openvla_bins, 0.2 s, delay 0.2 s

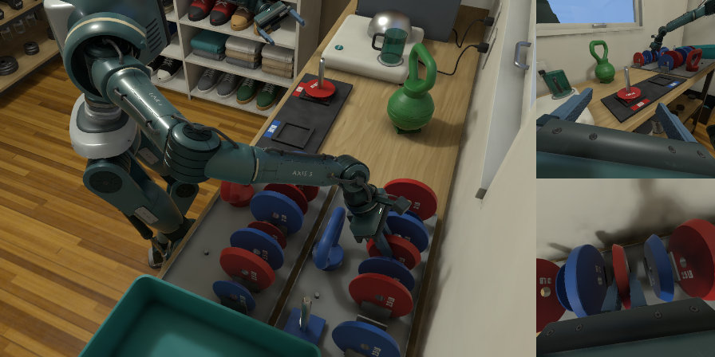R 254 145 950, 48 74 47, -41 66 -63, 14. L 61 -488 1484, 51 69 -52, -82 57 -6, 110. Base. Camera 1712, 0 -69 -72

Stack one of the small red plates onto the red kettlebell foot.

125 104 106 131 133 129 1 128 128 128 128 128 128 255 128 128 128
